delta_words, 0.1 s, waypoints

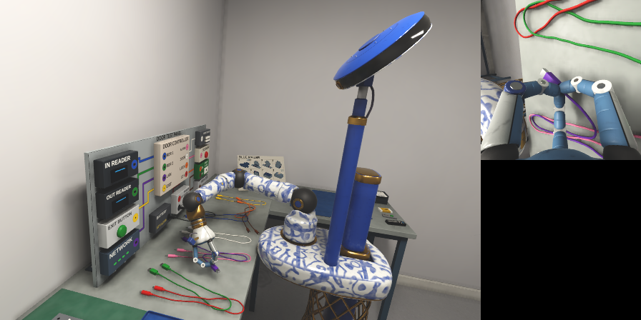R -60 622 830, 39 84 -38, -59 54 60, 1, tips 0 -9 129, 9 1 133, -8 2 133. Base. Camera 663, 2 24 97, 100 -8 0

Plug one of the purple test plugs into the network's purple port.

R down 1 cw 1 close 1t500505497i483494487m515494488 B500500500
